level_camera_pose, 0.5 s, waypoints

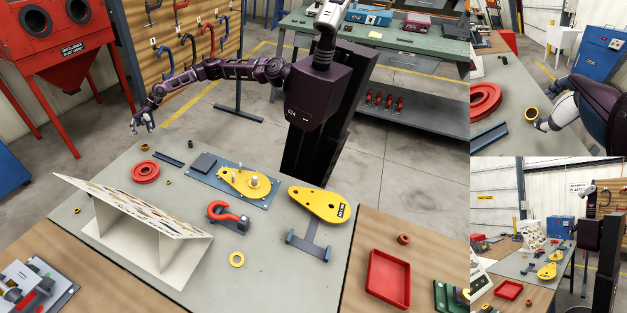R -405 707 858, 9 84 -54, -99 0 -16, 50, tips 13 8 104, 20 71 106, 5 70 106, -9 34 56, -18 33 50. Base. Camera 787, 1 71 71, 100 -2 0
R399677464509584446401500484050t500500500i500500500m500500500r500500500l500500500 B500500500

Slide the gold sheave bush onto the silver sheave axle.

R399692456509584446401500484050r500499499
